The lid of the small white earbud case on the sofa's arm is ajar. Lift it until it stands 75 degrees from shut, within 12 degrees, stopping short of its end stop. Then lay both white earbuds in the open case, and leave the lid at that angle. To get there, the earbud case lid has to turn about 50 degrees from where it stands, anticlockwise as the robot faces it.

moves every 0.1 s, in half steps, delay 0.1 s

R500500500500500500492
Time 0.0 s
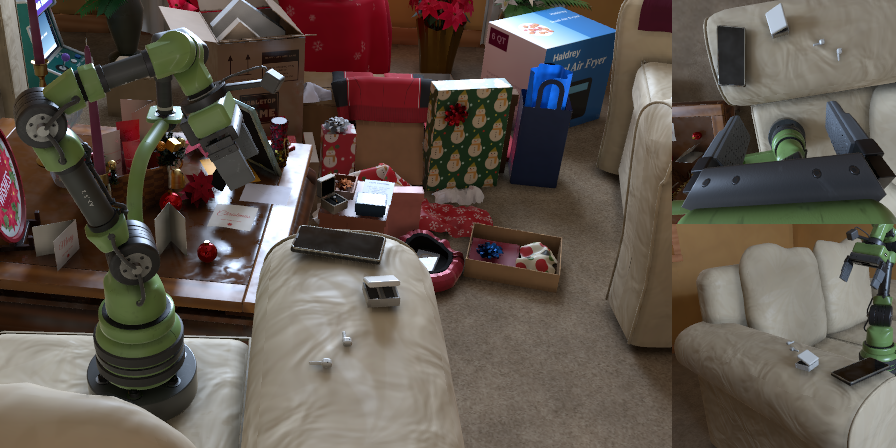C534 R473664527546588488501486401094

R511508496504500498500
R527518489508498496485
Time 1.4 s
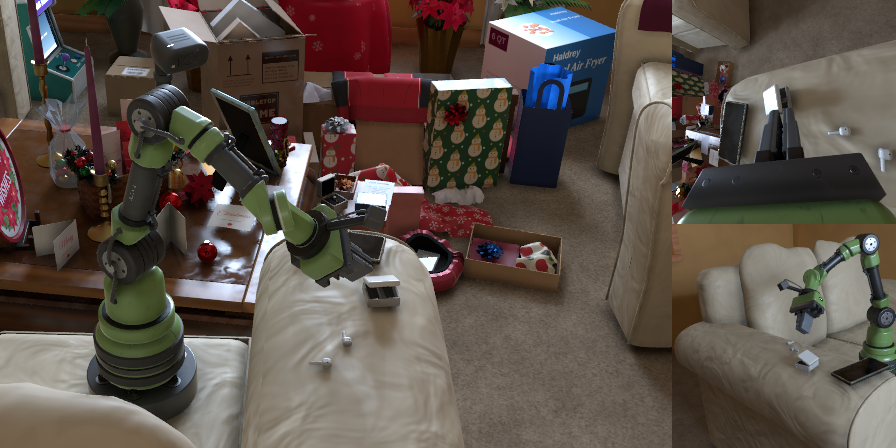C534 R518695508566568533512534407004

R536538501507498495500
hold
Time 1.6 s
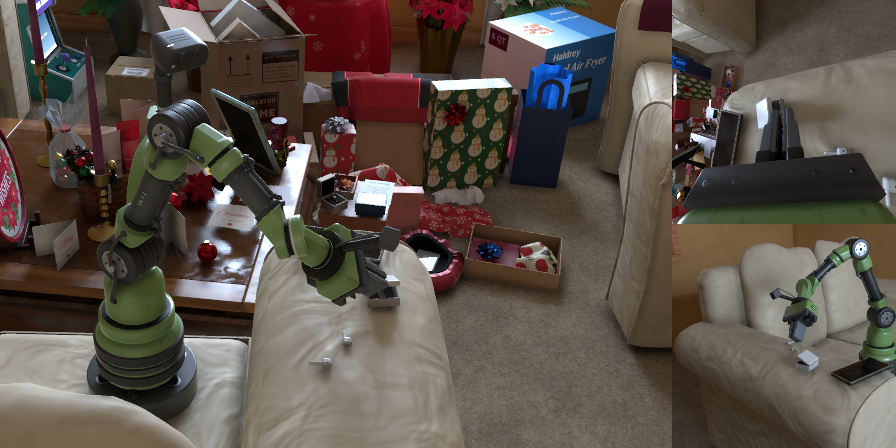C534 R522699507567565536514537408004

hold
hold
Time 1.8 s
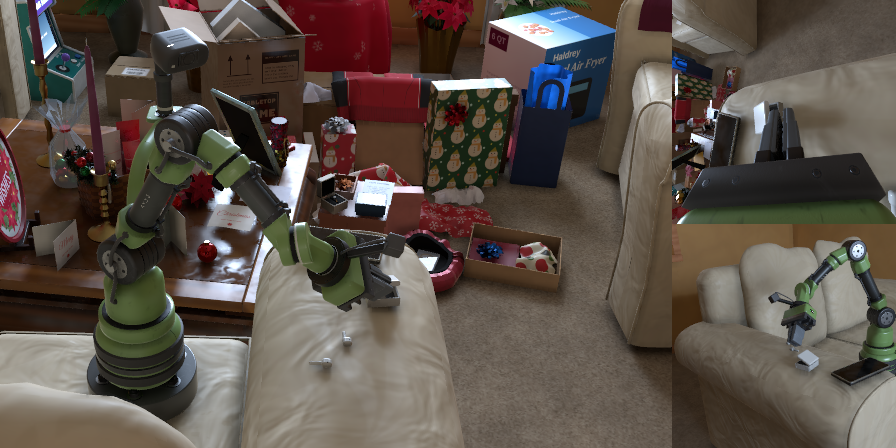C534 R524701507567564536514537408004

hold
R512516510
R524530517
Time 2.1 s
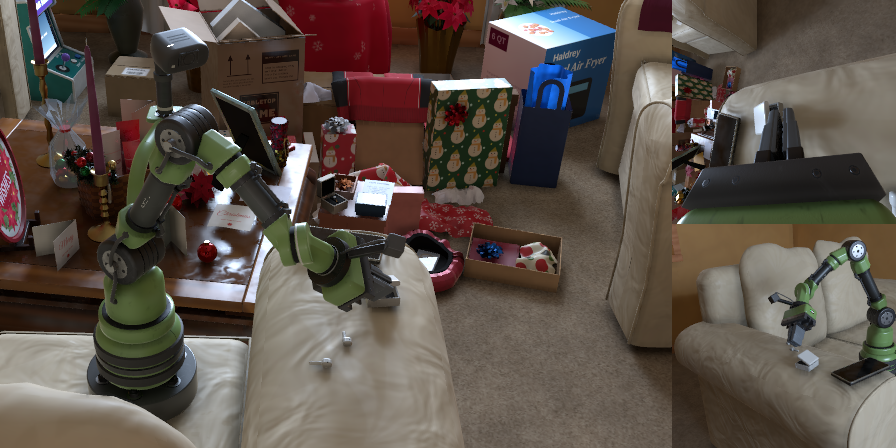C534 R524701507567564536514537408004

R531536523
R528528523500502500500
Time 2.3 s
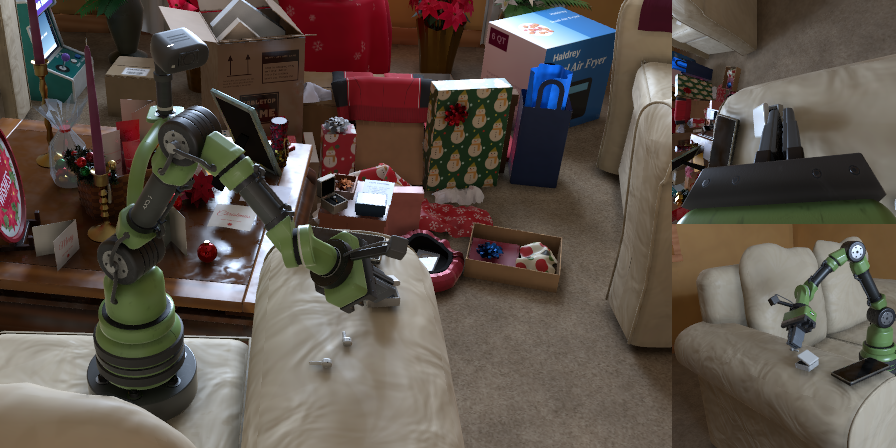C534 R525703508567564537514537408004

R519512521
R510498519
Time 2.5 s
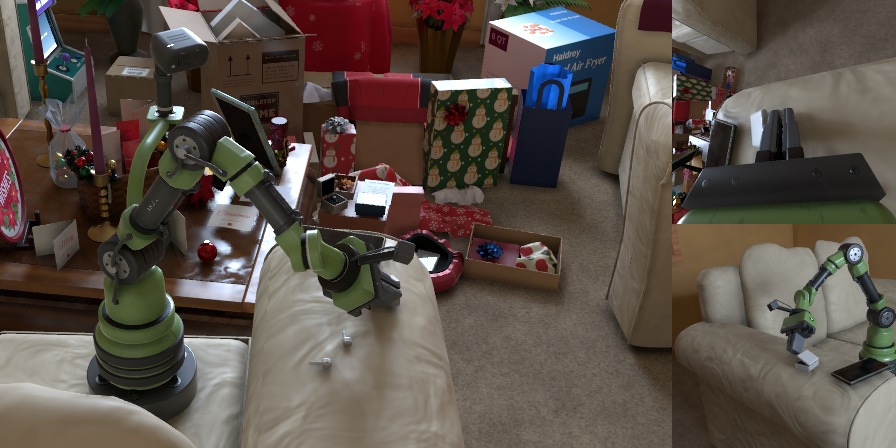C534 R528706510567564536514537408004

R503486515
R499482514
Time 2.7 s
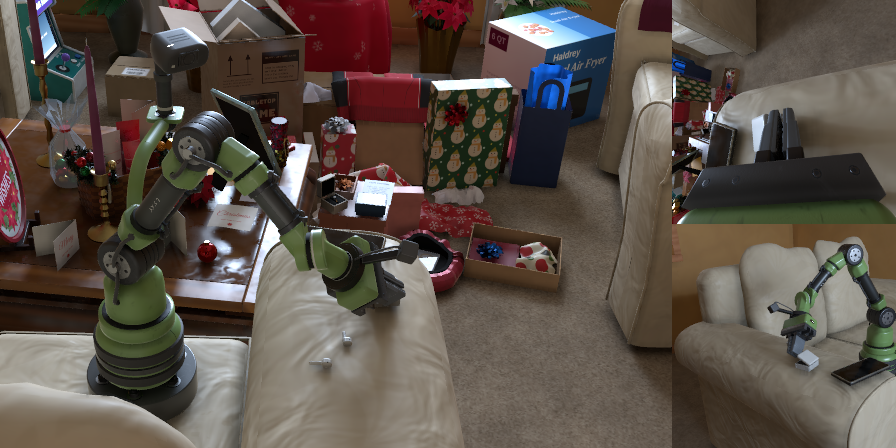C534 R529706512567564536513537408004

R497478516
R498478519
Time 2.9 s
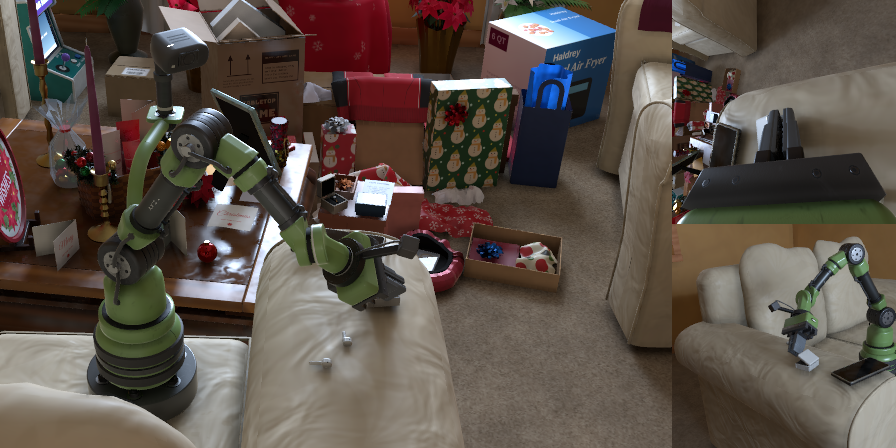C534 R529705513568564536513537408004

R497476523
R497478526
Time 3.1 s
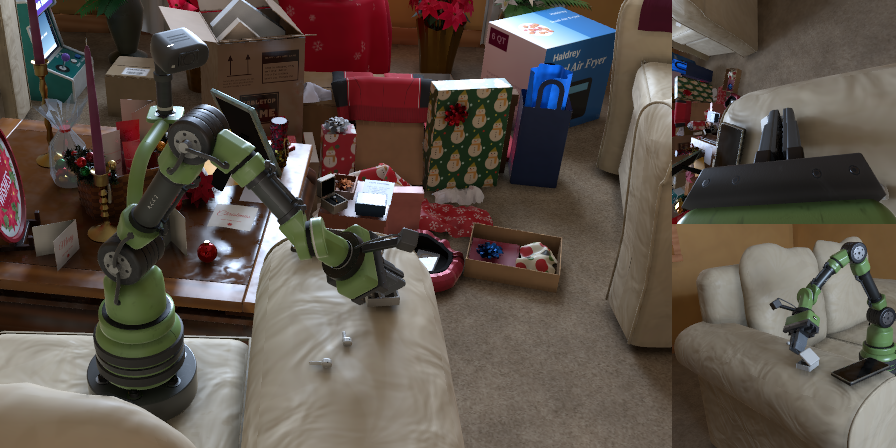C534 R529703515568564536513537408004

R496482527
R497486526
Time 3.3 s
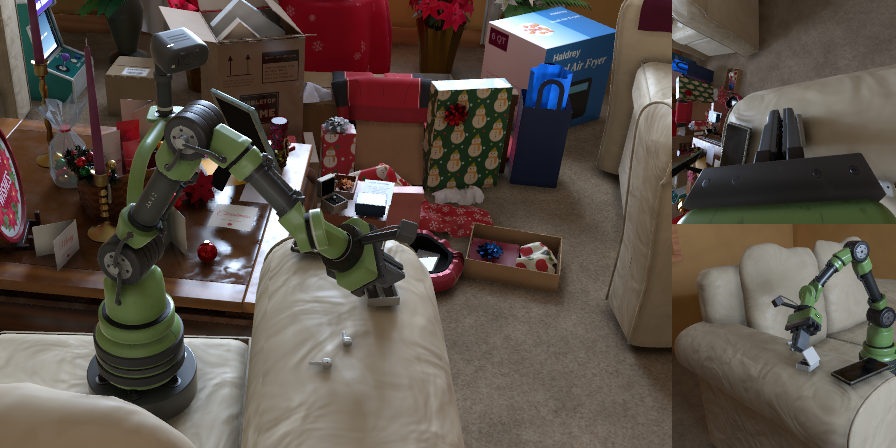C534 R529701517568564536513537408004

R498490519
hold
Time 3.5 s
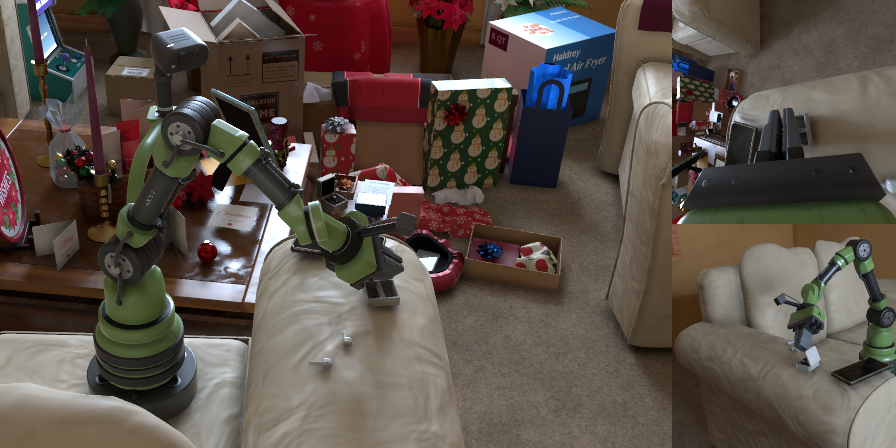C534 R528700519568564536513537408004

hold
R499500502
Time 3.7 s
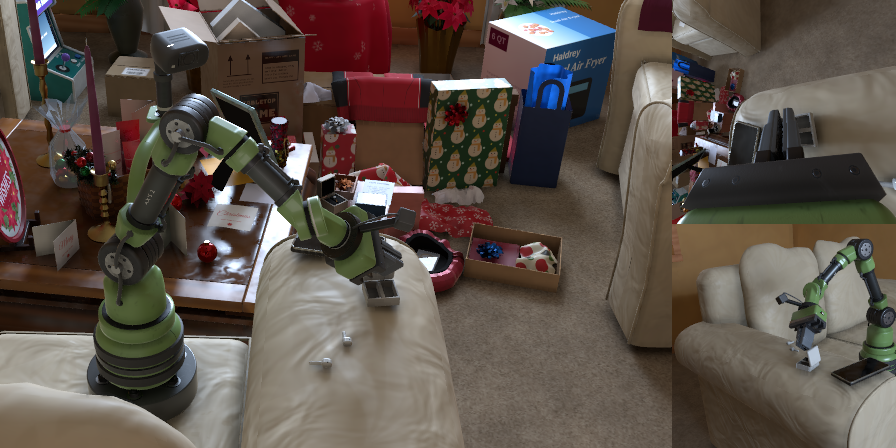C534 R528699520568564536513537408004

hold
hold
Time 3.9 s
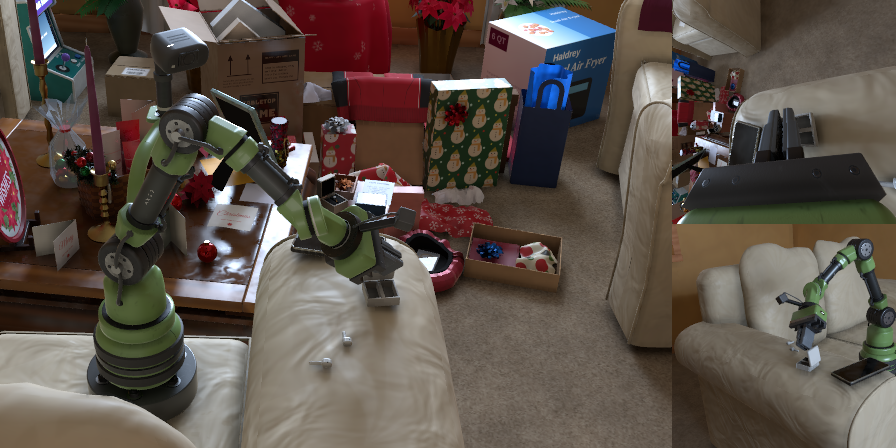C534 R528699520568564536513537408004

hold
hold
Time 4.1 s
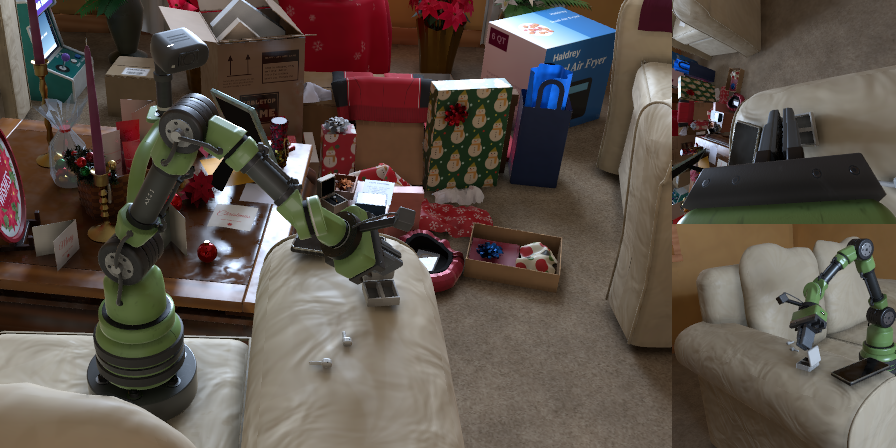C534 R528699520568564536513537408004

R496494476497502500500
R489492450493504496500
R467494414483510496500
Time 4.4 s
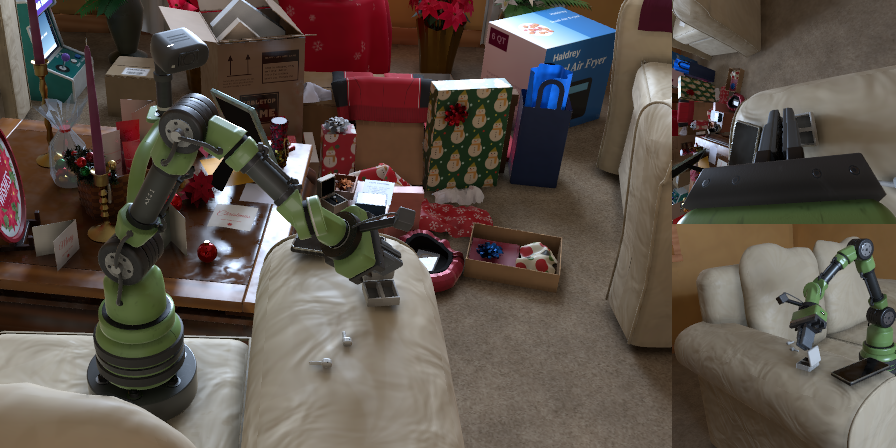C534 R528699520568564536513537408004

R444504392471514494508
R427510375463520495500
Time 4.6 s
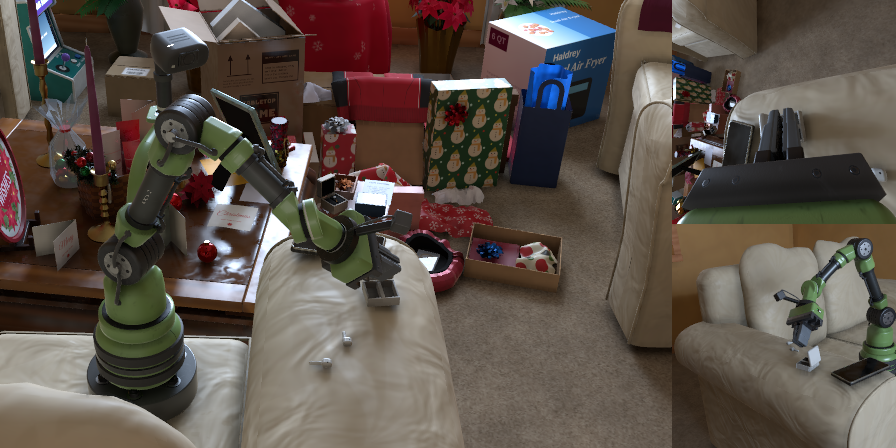C534 R526698514569565532512534407004

R419516372460522495510
R419518372460522495500
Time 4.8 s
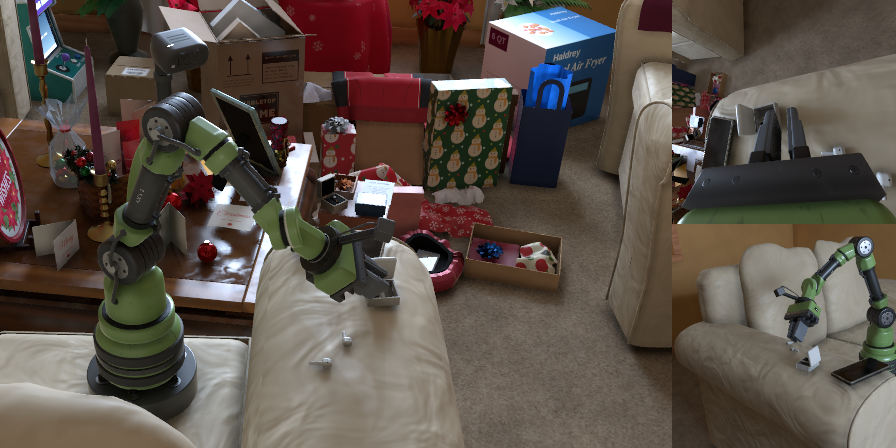C534 R520698503572566522508524403012

R426522382463518495511
R445530413473514498500
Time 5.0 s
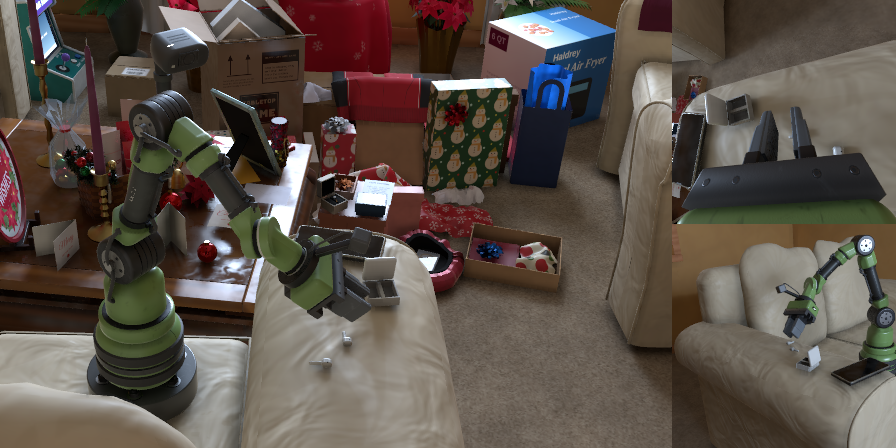C534 R514700493574567510501513401019

R465538445483508502500
R483532476492504504500
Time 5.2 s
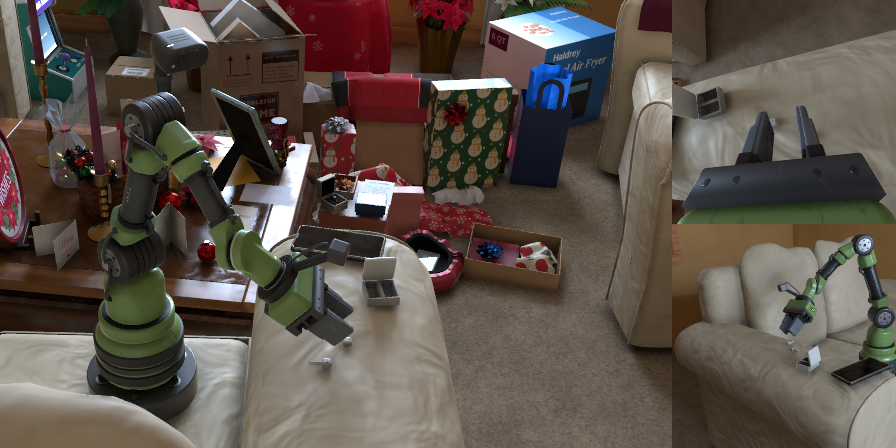C534 R508702484575566500497504400030

hold
hold
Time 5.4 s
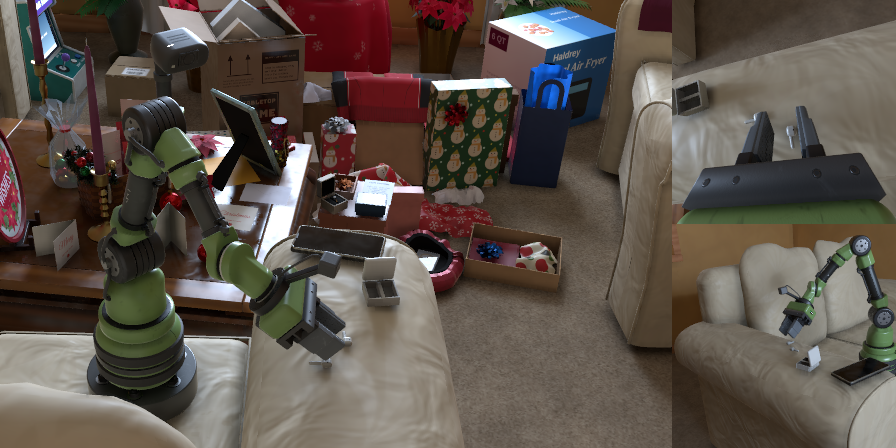C534 R506705481574567497496501400030

hold
hold
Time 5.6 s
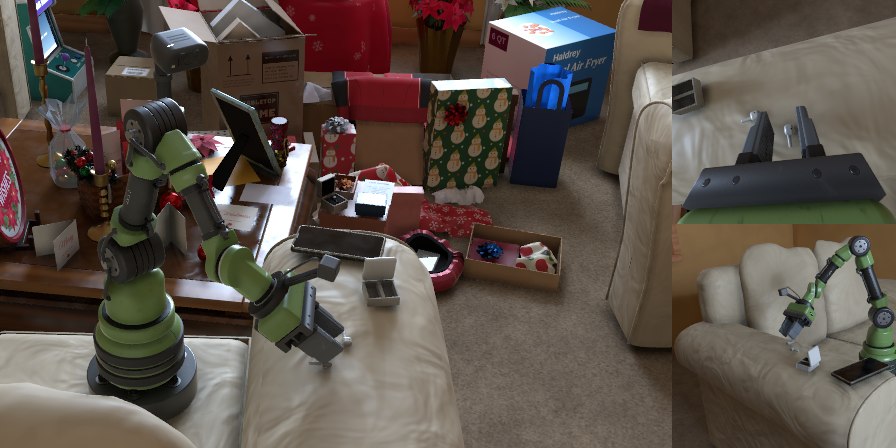C534 R506706481574567497496500400030

R501508498
R503516497499498502500
R503522497500496503500
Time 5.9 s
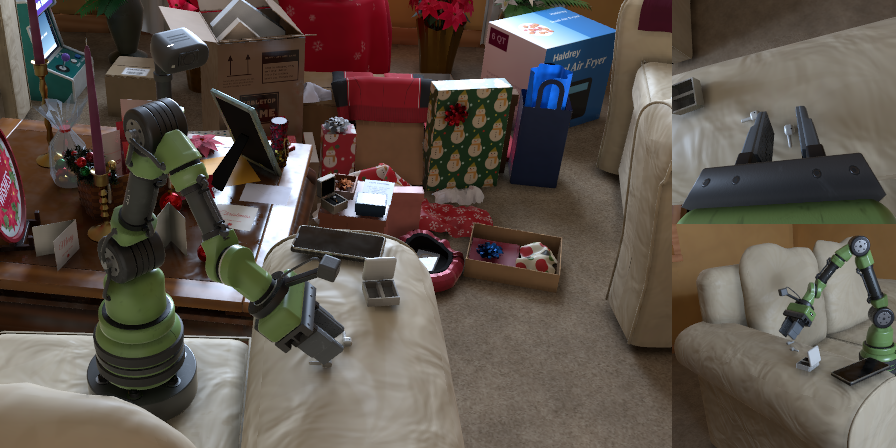C534 R506706481574567497495500400030

R503522497500494503500
hold
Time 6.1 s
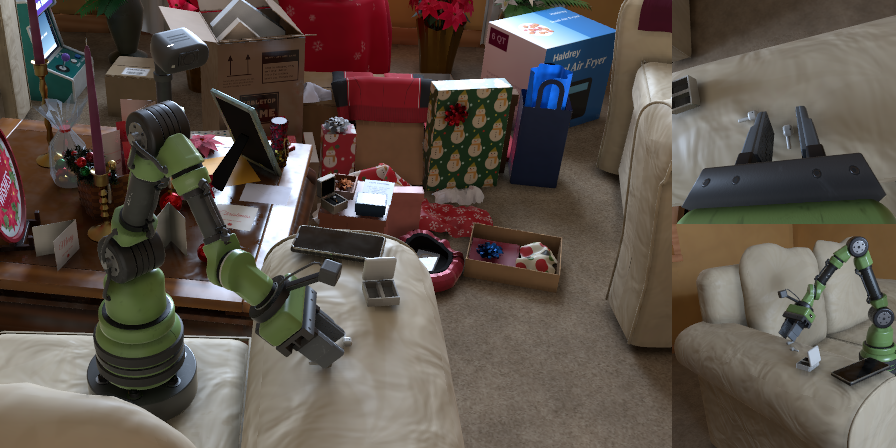C534 R506708481574568497497500400030

R501508498500498500479
R500502500
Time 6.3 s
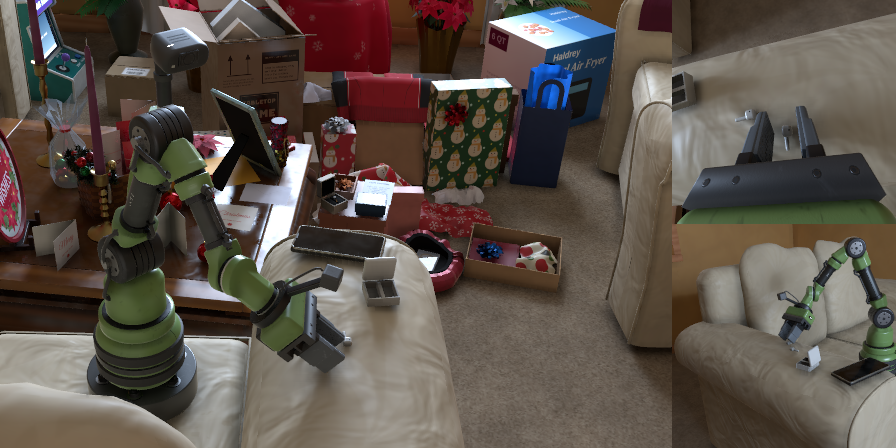C534 R506709480573568499498500400030

hold
hold
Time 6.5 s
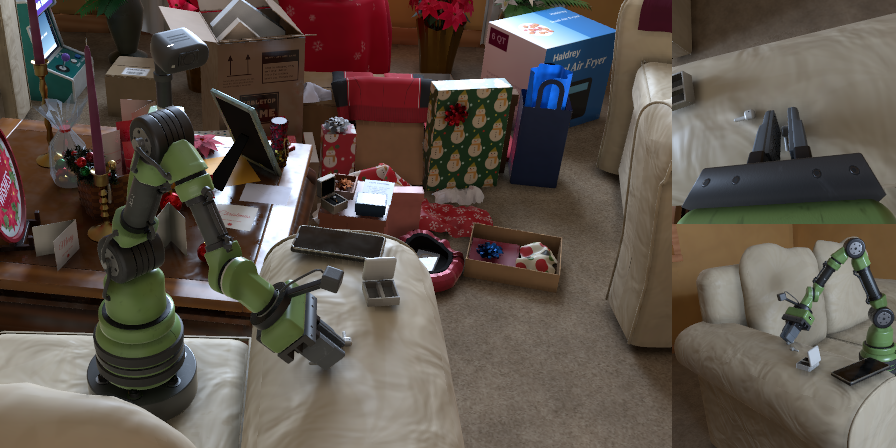C534 R507710480573568499498500400013

R502498501499498502500
R502482507492488501500
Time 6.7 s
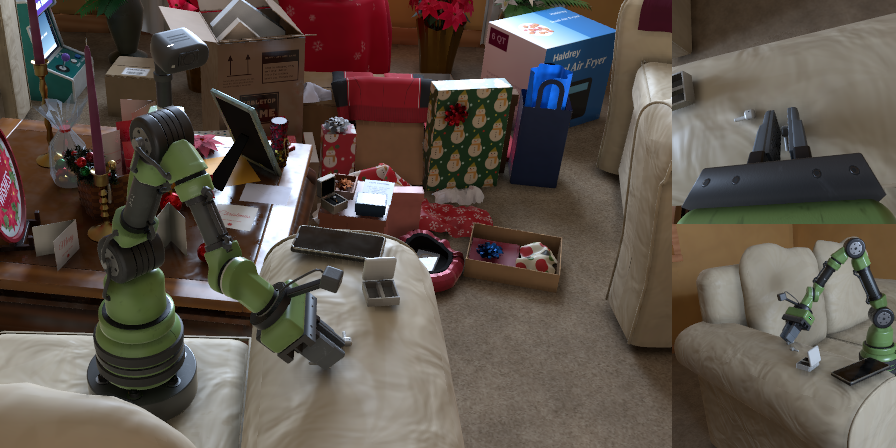C534 R506710480573568499498500400013

R504464514480472499500
R507464526464446499500
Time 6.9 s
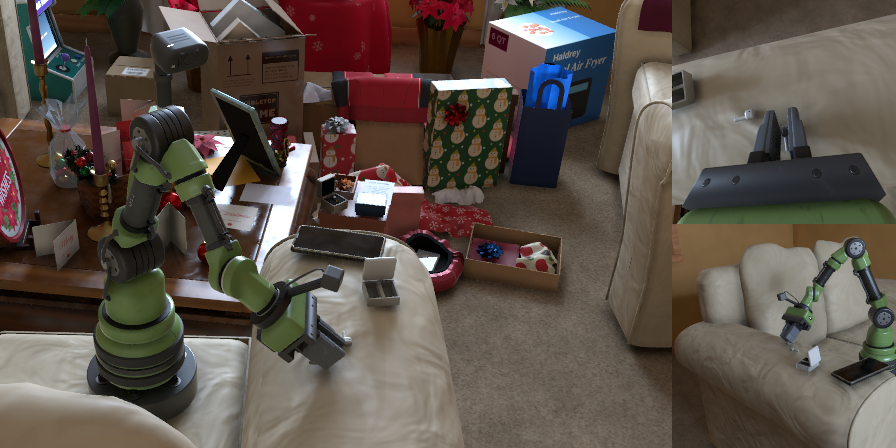C534 R507709481573568499500499400013

R509476536452424502500
R510490542443410503500
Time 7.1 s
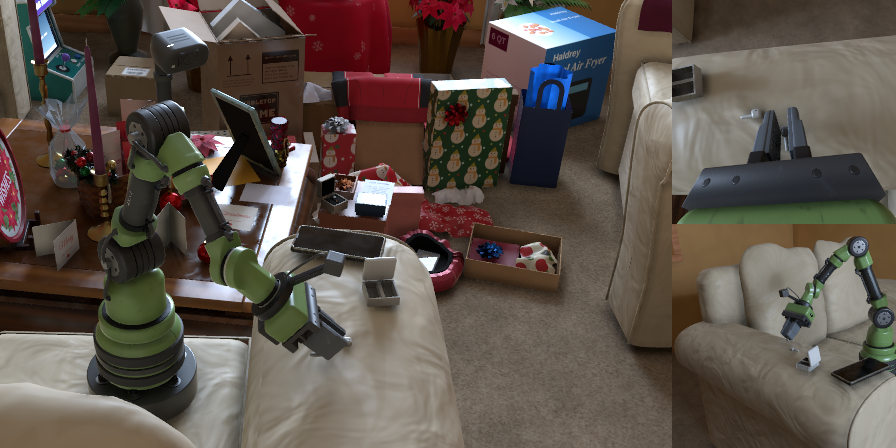C534 R507705482573568502512490401013

R507498545439404502500
R504504542439402502500
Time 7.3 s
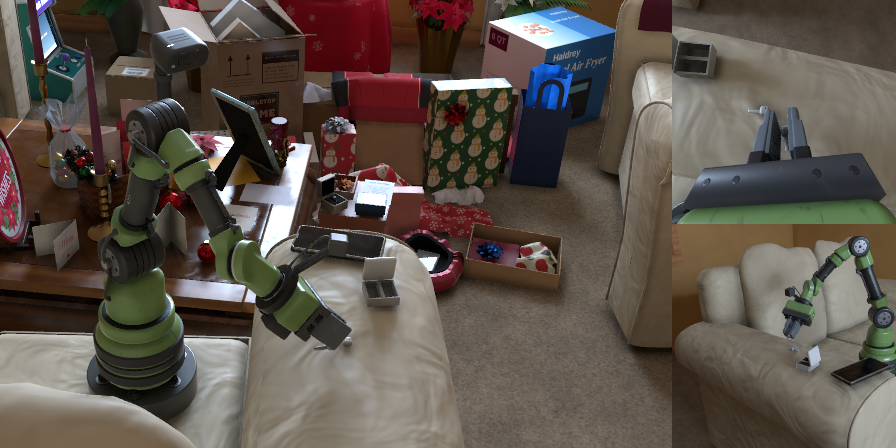C534 R508704486571570509536475410013

R504506539440402500500
R502506535442402499500
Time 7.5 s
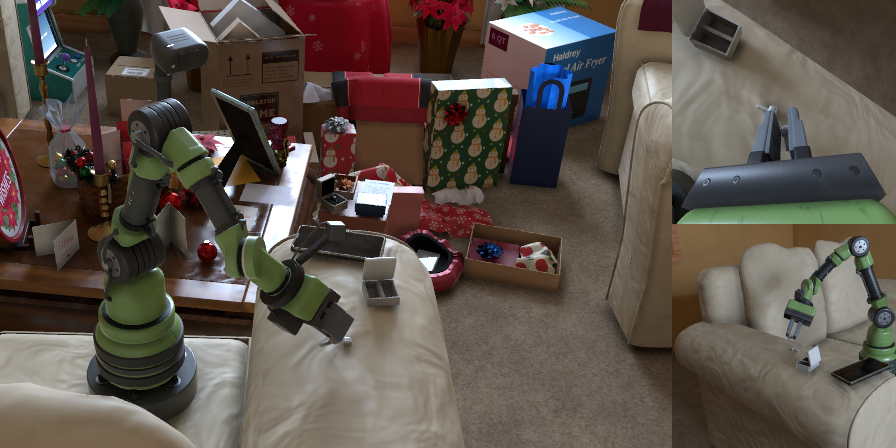C534 R508704489567572516560461430013

R501506534443400500500
R499504530444400498500
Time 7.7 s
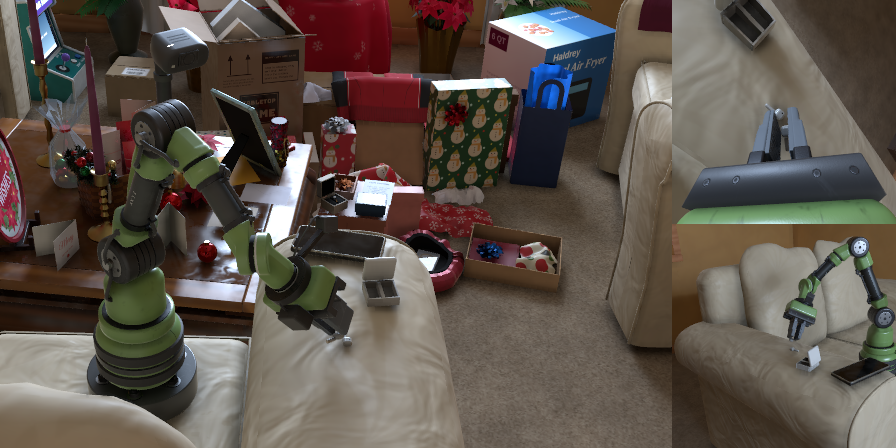C534 R509705493561576522576451457013

R500506528446400497500
R500506526447398495500
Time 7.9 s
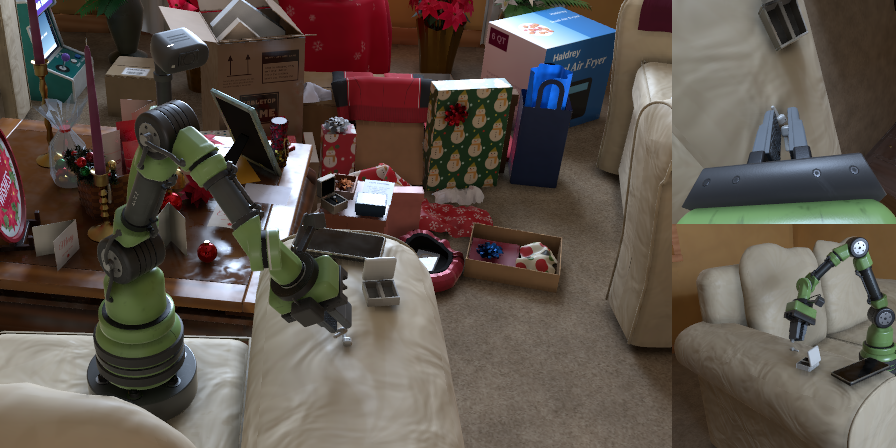C534 R509705495554580526584446490013

R499506523449398497500
R500504518449398497500
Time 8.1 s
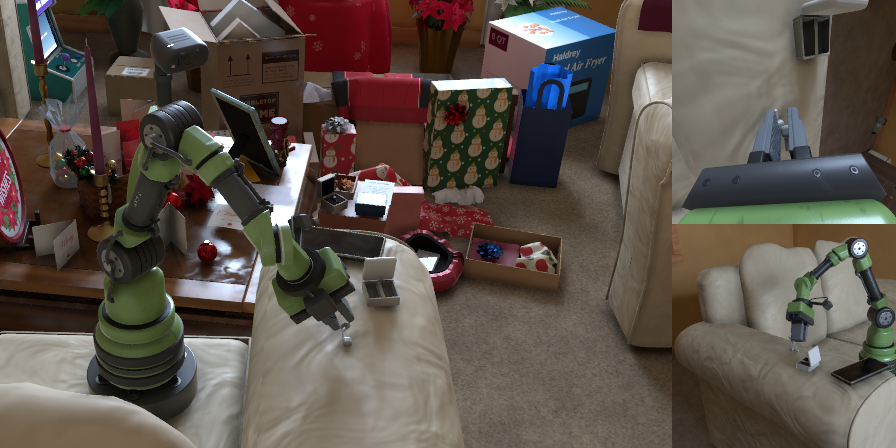C534 R509706498547583528581446523013

R503504515450398498500
R504502514452396499500
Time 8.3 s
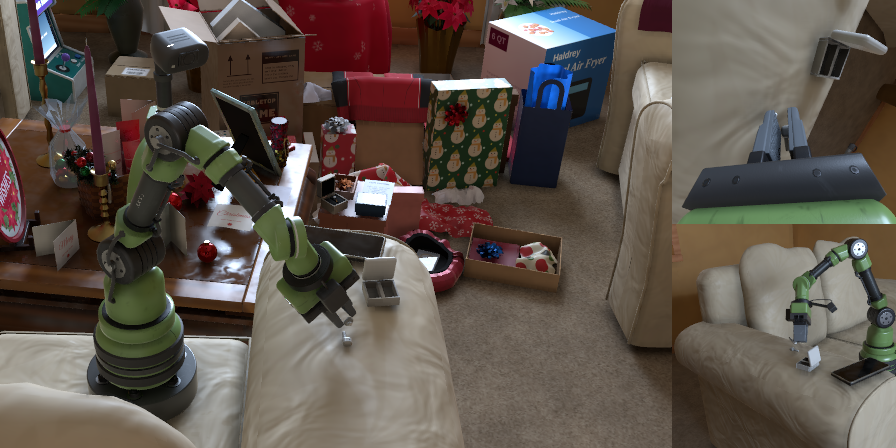C534 R509706499540587528569451554013

R505502512453396500500
R510498510453396500500
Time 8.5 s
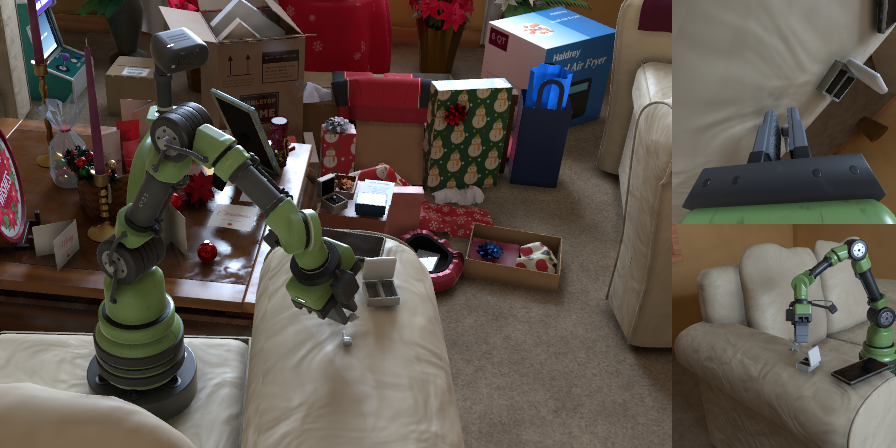C534 R509707501532591526549461578013

R512498510455396502500
R515496510456396503500
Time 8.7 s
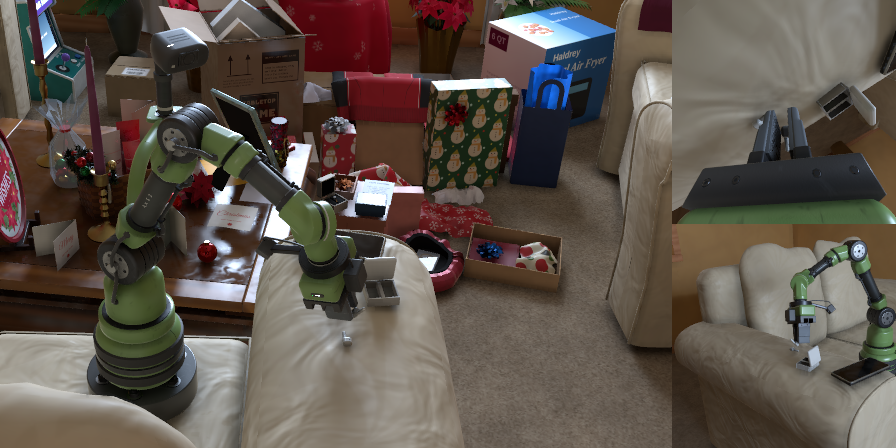C534 R510707502524595522522473594013

R516496508457396506500
R520494511457396506500
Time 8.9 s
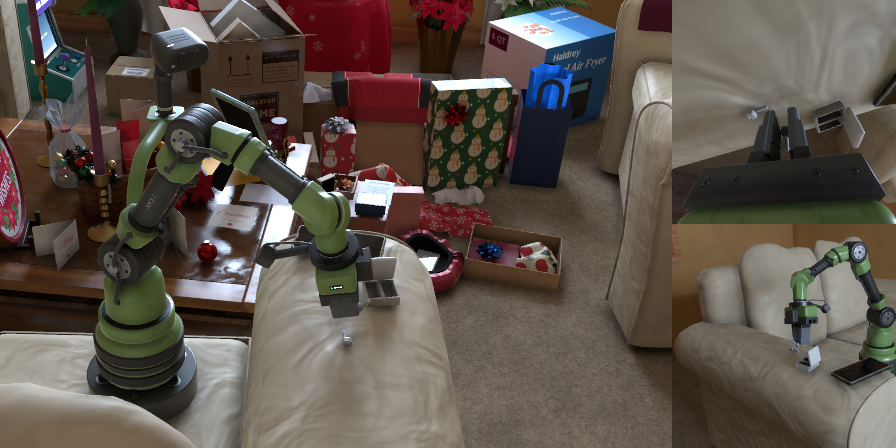C534 R511706502517597516492486599013

R522492511457396509500
R524492515457396511500
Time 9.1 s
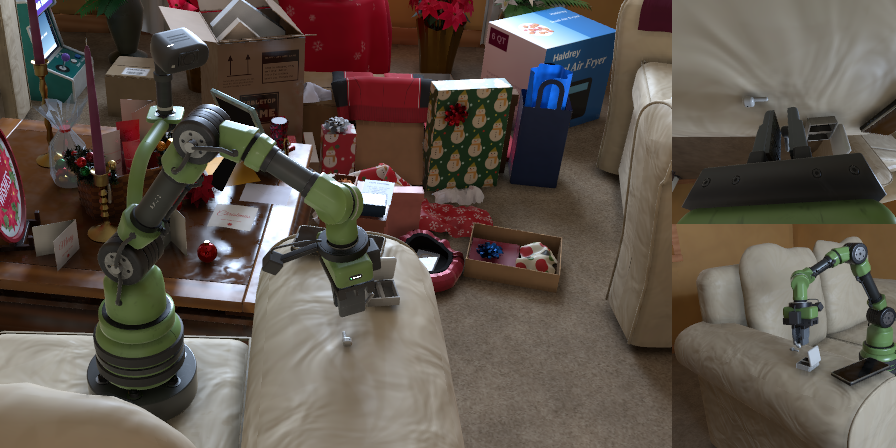C534 R512706503512599508463497593013

R527492514457396514500
R529490518458398517500
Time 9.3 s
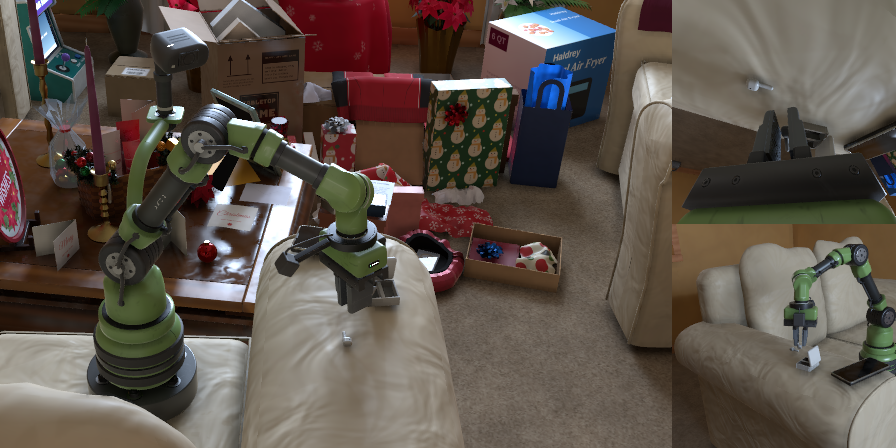C534 R514705504508600498437507577013

R530490520458400520500
R531490525457402524500
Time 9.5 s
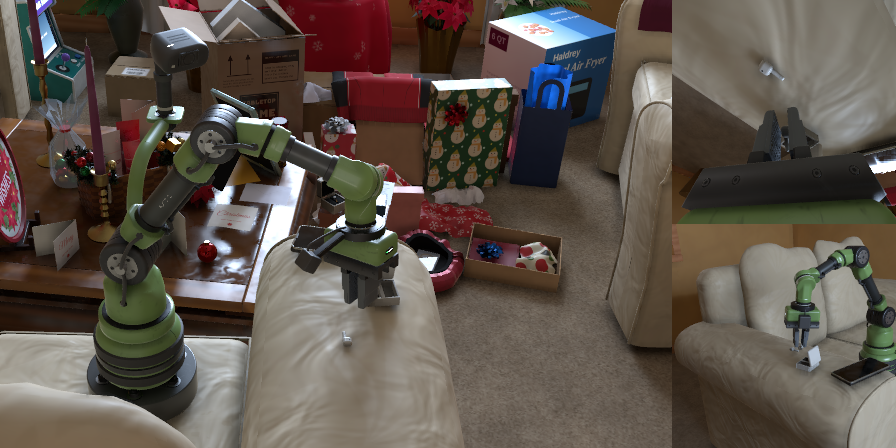C534 R517704506506599488416512553013

R530494530458406525500
R525504533464424522500
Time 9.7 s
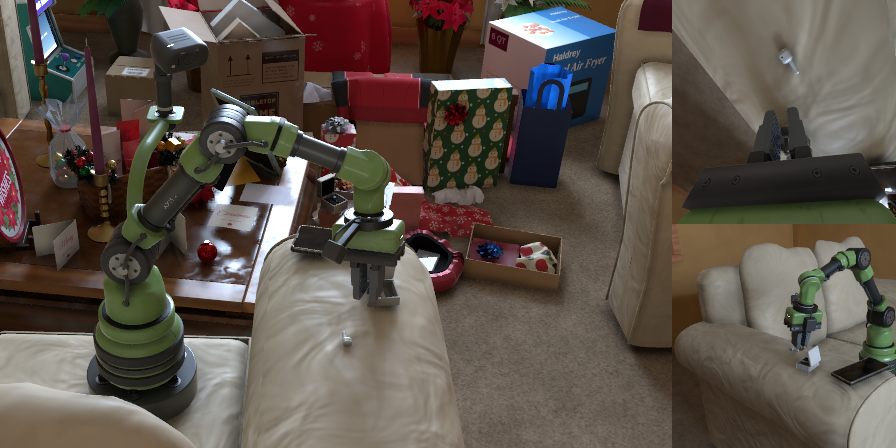C534 R519704508504597477404511526013

R517514532475444515500
R509514523487468510500
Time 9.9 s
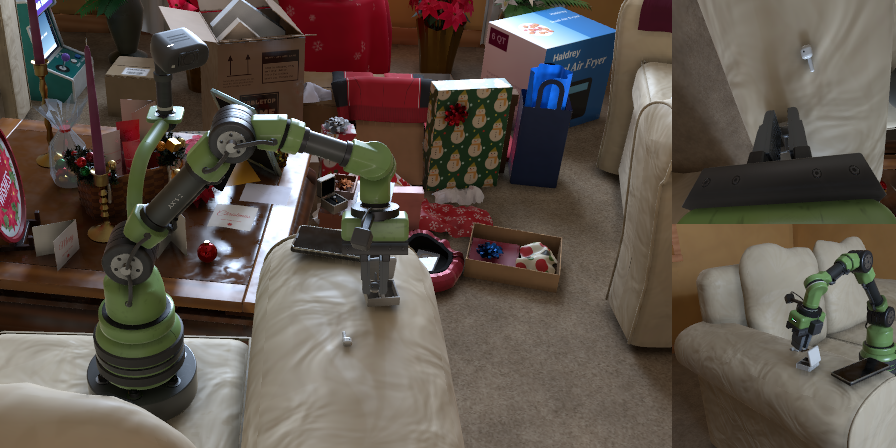C534 R522703510505594466400505499013

R503510513
hold
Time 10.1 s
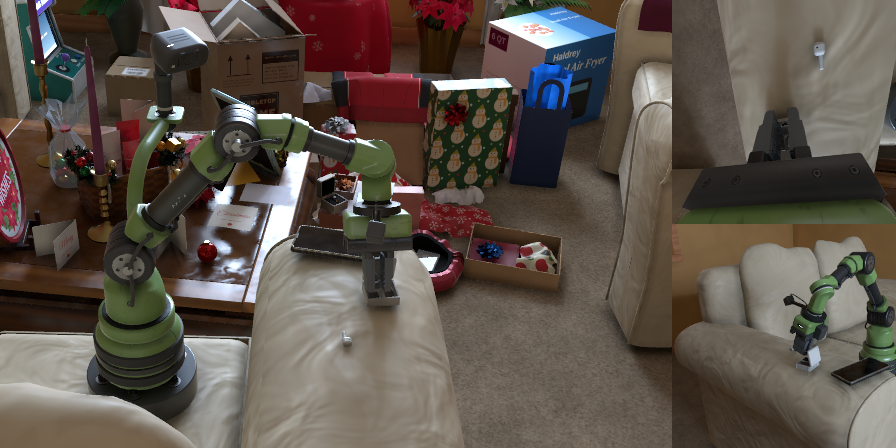C534 R523705513506592462401501487013

R500502500500500500500
R500500500
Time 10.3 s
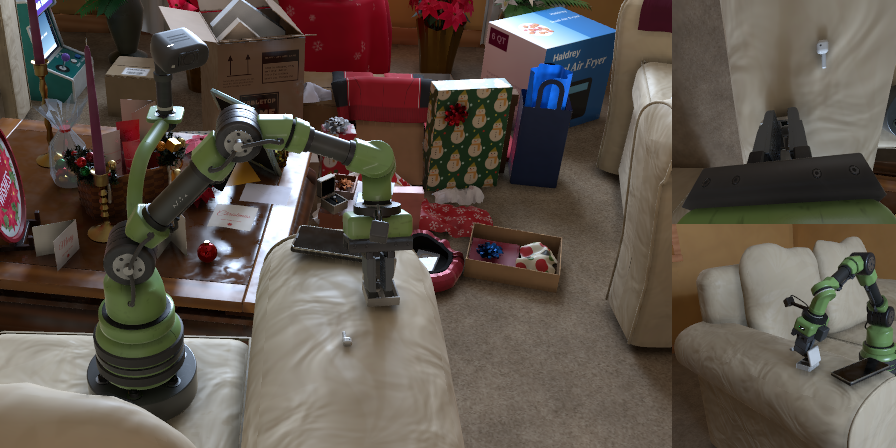C534 R523705513506592462401500485013

hold
R498502499
R498508499497500500500
R498514499496500499500
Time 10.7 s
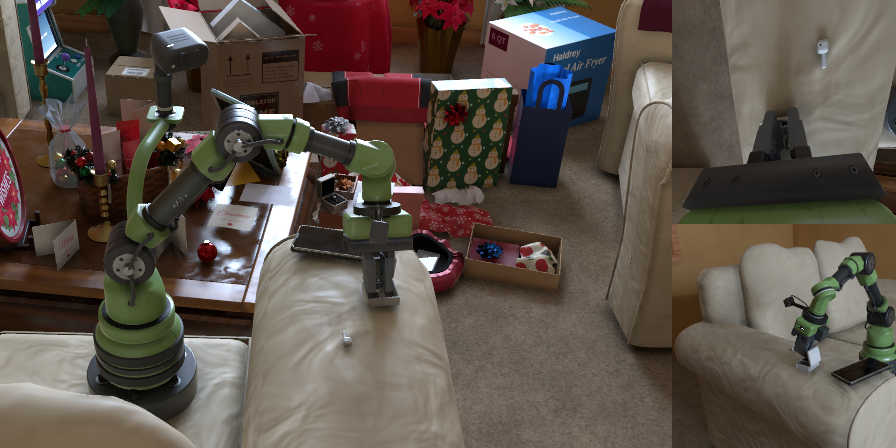C534 R523705513506592461401500485013

R500518500
R500516500
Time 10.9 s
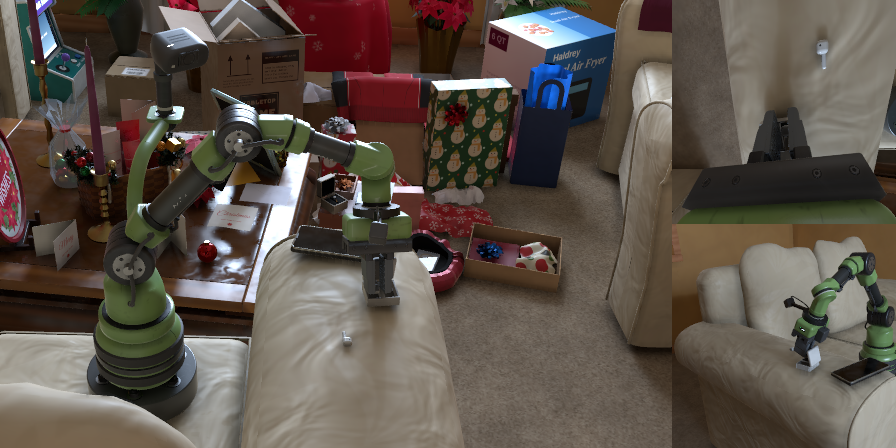C534 R522706513506592460401500485013

hold
hold
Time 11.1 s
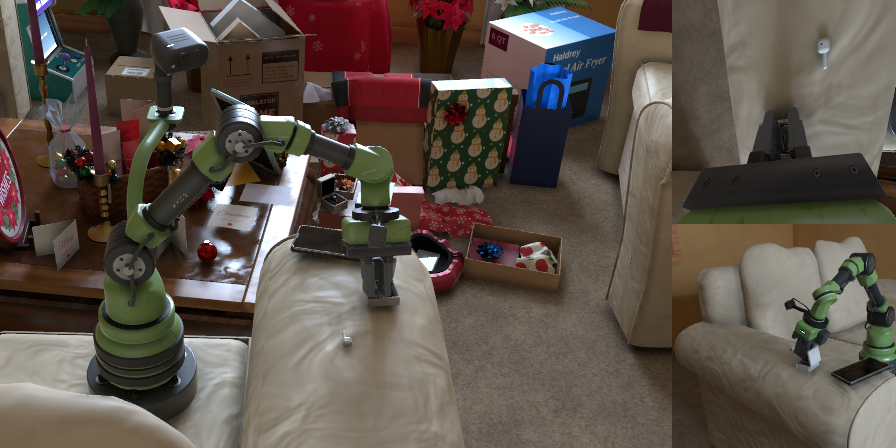C534 R522708513506591460401500485013

hold
hold
